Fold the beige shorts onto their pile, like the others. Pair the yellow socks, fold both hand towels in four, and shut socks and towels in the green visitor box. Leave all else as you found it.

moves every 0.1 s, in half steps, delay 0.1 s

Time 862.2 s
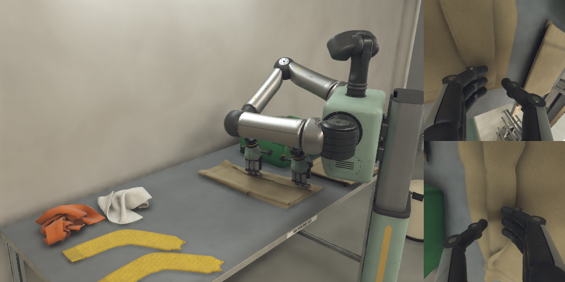C519 R557690693525594525455534417025t500478645i523520647m500521647r477520646e583576711 L605690664534588533556453568025t500522645i523480646m500480646r477480647e525605597

R503500497
R503502497 L503500497
L504500498
R501500499
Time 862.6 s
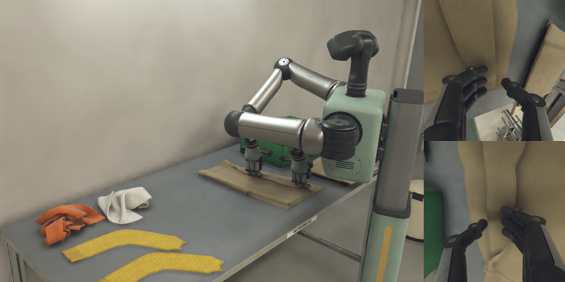C519 R557691693525594524455534417025t500478645i523520647m500521647r477520646e583576711 L605690664534588533556453568025t500522645i523480646m500479646r477480647e525605597

R501500499 L501500499
L501500499
R503500500 L501500499
R504500504 L504500501
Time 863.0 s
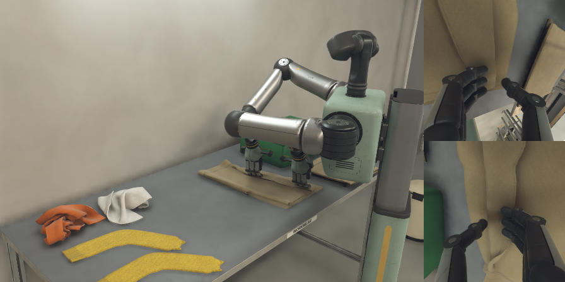C519 R557691693525594524455533417025t500478645i523520647m500521647r477520646e583577711 L605690664534588533556453568025t500522645i523480646m500479646r477480647e525605597

R507500507 L509502505
R509500508 L510500507
R509500508 L509500508
R509500508 L509500508
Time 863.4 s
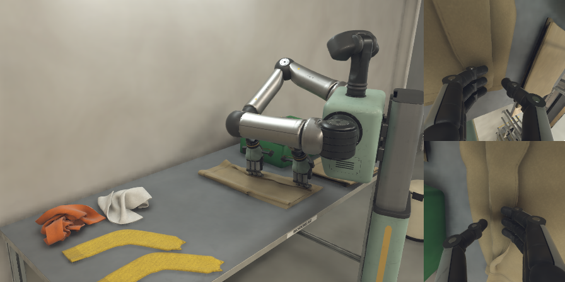C519 R558692695525594524455533417025t500478645i523520647m500521647r477520646e585577712 L607691666534588533556453568025t500522645i523480646m500479646r477480647e527606599

R510498507 L510500507
R510498507 L510500507
R509498508 L510500507
R509500508 L509500505
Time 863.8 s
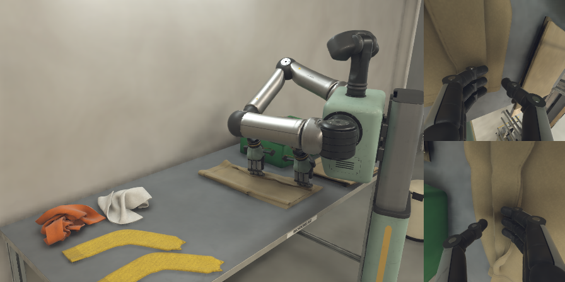C519 R560692698525594524455533417025t500478645i523520647m500521647r477520646e587577714 L609691668534588533556453568025t500522645i523480646m500479646r477480647e528606601

R509500508 L509500505
R509500508 L510500507
R509500508 L510500507
R510500507 L509500508
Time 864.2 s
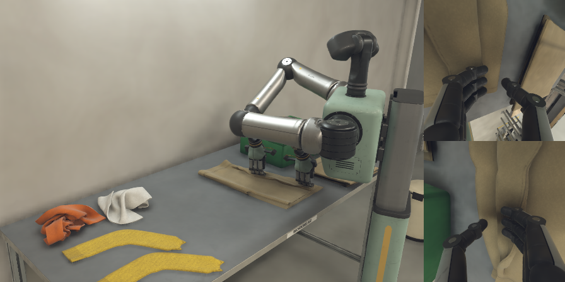C519 R562692700525594524455533417025t500478645i523520647m500521647r477520646e588577716 L611692670534588533556453568025t500522645i523480646m500479646r477480647e530607603

R510500507 L509502508
R509500508 L510500507
R510500510r500500501 L510500507
R509500508 L510500507
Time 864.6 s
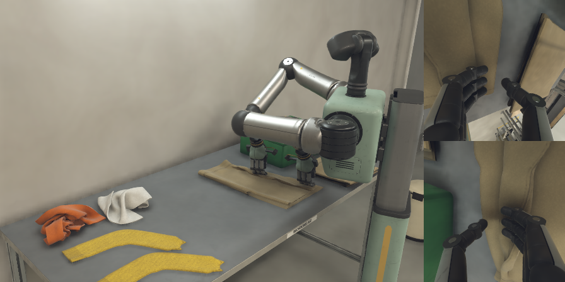C519 R564693702525594524455533417025t500478645i523520647m500521647r477521646e590577718 L613692672534588533556453568025t500522645i523480646m500479646r477480647e532607605

R509500508 L510500507
R510500507 L509500505
R510498507 L509500505
R509498508 L510502507
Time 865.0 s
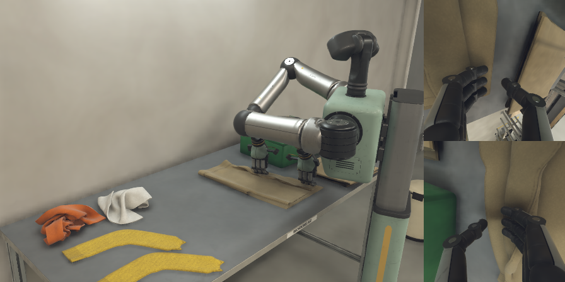C519 R565693704525594524455533417025t500478645i523520647m500521647r477521647e592577719 L614693674534588533556453568025t500522645i523480646m500479646r477480647e534608607

R507496507 L510500507
R507496507r500500499 L510500507
R509498508 L507500507
R509500508 L507500507
